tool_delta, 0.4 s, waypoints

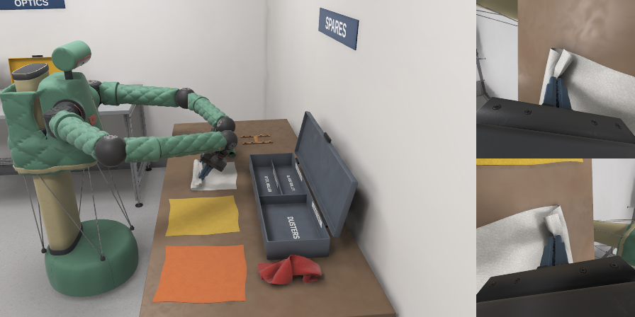R -177 846 1657, -58 82 -3, -81 -58 -5, 2. L -187 844 1822, -57 82 -3, 82 57 4, 2. Base. Camera 1686, -1 42 91, 100 2 0

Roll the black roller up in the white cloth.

R501495502499500500503 L500506502501500500498 B500500500
